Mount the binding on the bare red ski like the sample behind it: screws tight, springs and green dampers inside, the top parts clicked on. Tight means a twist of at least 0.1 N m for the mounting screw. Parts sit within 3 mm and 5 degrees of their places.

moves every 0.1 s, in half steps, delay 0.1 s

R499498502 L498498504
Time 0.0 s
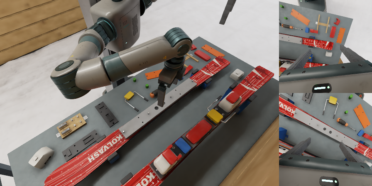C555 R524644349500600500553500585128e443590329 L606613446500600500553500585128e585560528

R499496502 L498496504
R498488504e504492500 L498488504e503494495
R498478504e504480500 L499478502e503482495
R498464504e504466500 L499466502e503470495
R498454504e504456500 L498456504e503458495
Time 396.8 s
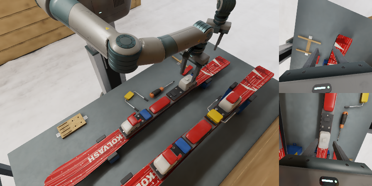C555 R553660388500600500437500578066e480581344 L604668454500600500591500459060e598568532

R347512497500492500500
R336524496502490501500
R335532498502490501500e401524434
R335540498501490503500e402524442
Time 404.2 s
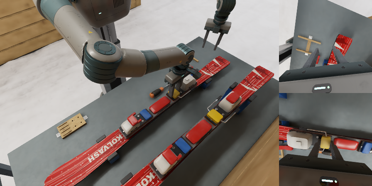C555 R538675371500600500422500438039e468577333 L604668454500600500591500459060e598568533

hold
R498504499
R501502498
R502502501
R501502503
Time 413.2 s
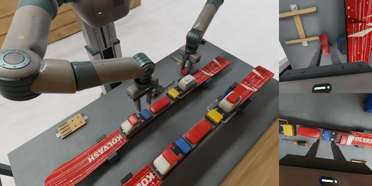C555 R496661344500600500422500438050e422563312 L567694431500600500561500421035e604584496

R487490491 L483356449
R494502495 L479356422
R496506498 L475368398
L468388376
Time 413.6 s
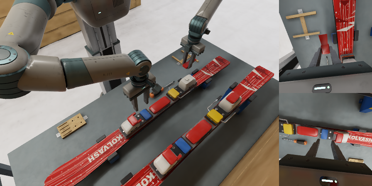C555 R494659343500600500422500438050e420562312 L565674424500600500562500421035e605576492

L463408360e488458360
L460434357e479468355
L462458362e470480360
R499498502 L469486388498500499500
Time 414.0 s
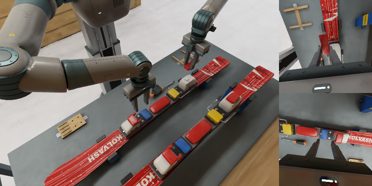C555 R494659343500600500422500438050e420563312 L560658402500600501561501421035e604568471

L479508418
L487518455
L495516479
L497512496
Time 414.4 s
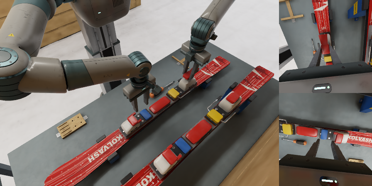C555 R494659343500600500422500438050e421563312 L556658386500600501561501421035e600568456

hold
L499504502
hold
hold
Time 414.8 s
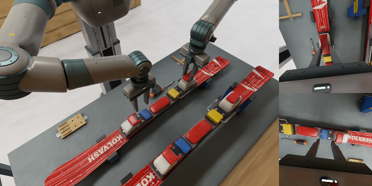C555 R494659343500600500422500438050e421563312 L556660386500600500561500421035e599570455

hold
hold
hold
hold
hold
R498498504
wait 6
L499500502
L500502504500498500500
L500504504
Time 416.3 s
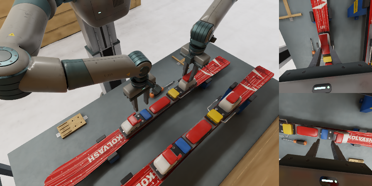C555 R494659343500600500422500438050e421563312 L556660385500600500561500421035e599570455

L500506504
L499506502
R499500502 L499508502
L497508501
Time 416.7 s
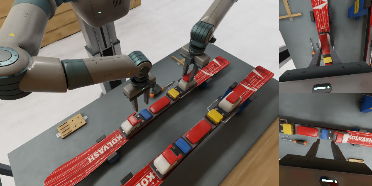C555 R494659343500600500422500438050e421563312 L556661386500600500562500422035e599570456

hold
R499498502
L499500502
hold
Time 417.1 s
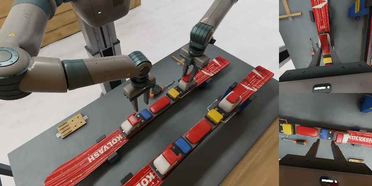C555 R494659343500600500422500438050e421563312 L556662386500600500562500422035e599571455

hold
L499508502
L499516502
L498522504
L498530504
L501534503
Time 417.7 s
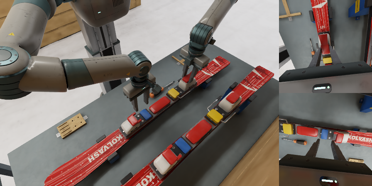C555 R494659343500600500422500438050e421563312 L556663386500600500562500422035e599572455

L501536503
L501538503
L501536503
L500526504
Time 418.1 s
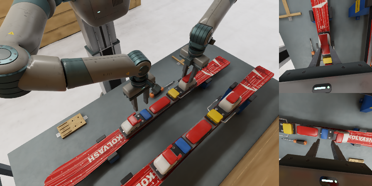C555 R494659344500600500422500438050e421563312 L556663386500600500562500422035e599572455

L500516504
L500506504
L500498504
L501496503
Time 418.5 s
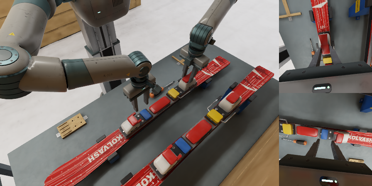C555 R494660343500600500422500438050e421563312 L556663386500600500562500422035e599572455

L499492502
hold
hold
hold
L499492502501500498511
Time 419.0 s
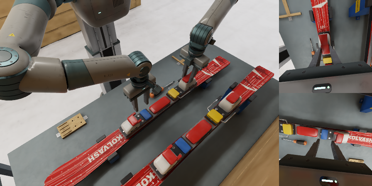C555 R494659343500600500422500438050e421563312 L556663386500600500562500422035e599572456

hold
hold
L498498504500500500500
L499492502
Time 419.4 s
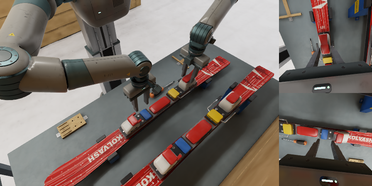C555 R494659343500600500422500438050e421563312 L556662386501600500562500422046e599571455

L499478502
L496448504e504468502
L494412508e507446508
L482386522e509434513
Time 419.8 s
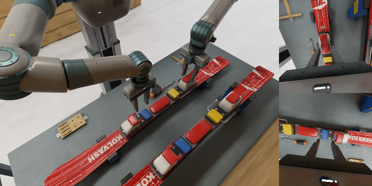C555 R494659343500600500422500438050e421563312 L556657386500600500562500422046e600567456

L465382543e509432522
L457416554
L461472550
L473514536
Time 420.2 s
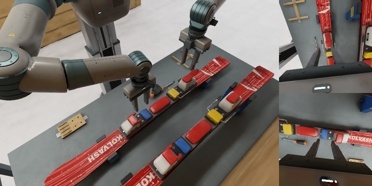C555 R494659343500600500422500438050e421563312 L552641391501600499562499422046e601559459

L486526520
L494520508
L496512503
L496506503
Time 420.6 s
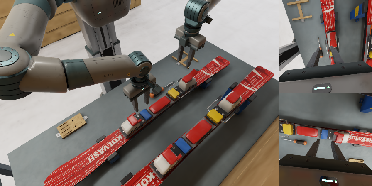C555 R494659343500600500422500438050e421563312 L549644395500600500562500422046e601561460

hold
hold
hold
hold
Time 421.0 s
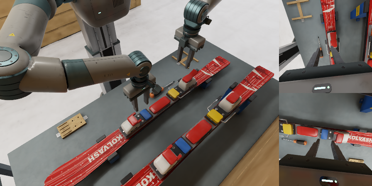C555 R494659343500600500422500438050e421563312 L549644395500600500562500422046e601561460

R496478503
R491456504
R477432511
R458424521
R440430530
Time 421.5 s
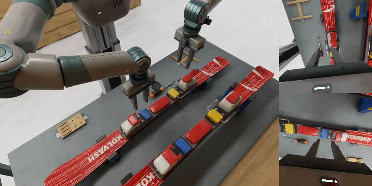C555 R493654343500600500422500438050e419560311 L549644395500600500562500422046e601561460

R429446534e444466496
R433464531e452476498
R447478525
R468486515
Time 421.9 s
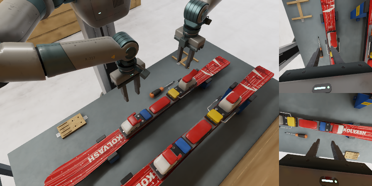C555 R483644348501600500422500438050e410554311 L549644395500600500562500422046e601561460

hold
hold
hold
hold
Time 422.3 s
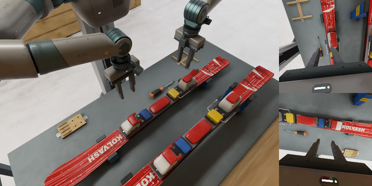C555 R479643350500600500422500438050e407552311 L549644395500600500562500422046e601561460

hold
hold
hold
hold
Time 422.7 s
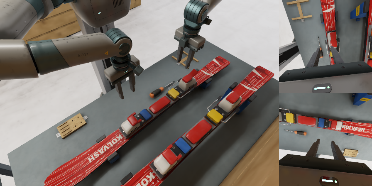C555 R479643350500600500422500438050e407552311 L549644395500600500562500422046e601561460

hold
hold
hold
hold
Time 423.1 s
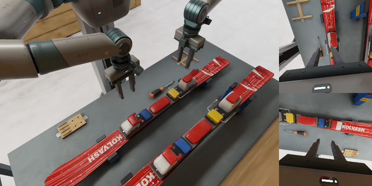C555 R479643350500600500422500438050e407552311 L549644395500600500562500422046e601561460

done
